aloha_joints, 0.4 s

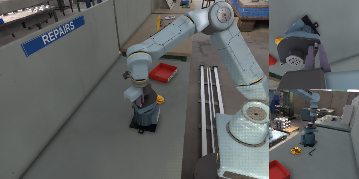R joints 25 35 62 96 -56 82 -138, 538 132 191, 0 1 -100, 36 93 1, 11. Torso joints 414. Camera 388 629 648, 26 -75 -61, -96 -29 -6
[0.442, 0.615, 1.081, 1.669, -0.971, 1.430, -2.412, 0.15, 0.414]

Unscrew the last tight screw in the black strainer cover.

[0.441, 0.584, 1.058, 1.675, -0.934, 1.415, -2.267, 0.36, 0.414]
